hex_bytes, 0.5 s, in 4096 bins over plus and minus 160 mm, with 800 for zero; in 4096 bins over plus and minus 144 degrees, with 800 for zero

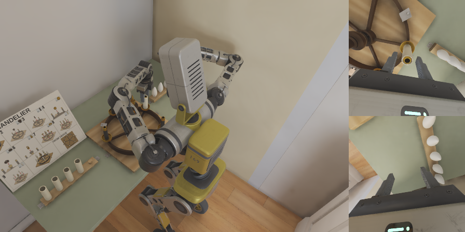R 109 963 1186, 0 100 1, -68 0 74, 71. L -86 999 1046, 0 100 0, 36 0 93, 50. Base. Camera 1147, 6 74 67, 100 -8 0

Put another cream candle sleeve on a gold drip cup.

8008008008008008005B6AA04575A37FD7FE7D58C5800800800
